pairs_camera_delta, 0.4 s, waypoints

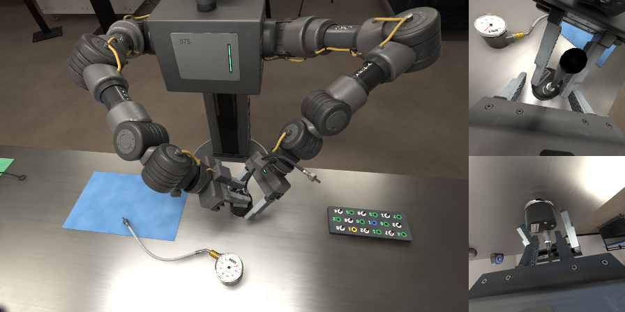R 19 88 643, 72 31 62, -23 -74 63, 33. L 19 112 666, -61 71 36, -44 -68 59, 79. Camera 619, -6 -63 -77

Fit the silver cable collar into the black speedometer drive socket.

R: position x=-4 y=-2 z=-3 rotation rx=+0.1 ry=+0.0 rz=+0.0 grip=-1 | L: position x=+2 y=-3 z=-2 grip=+1
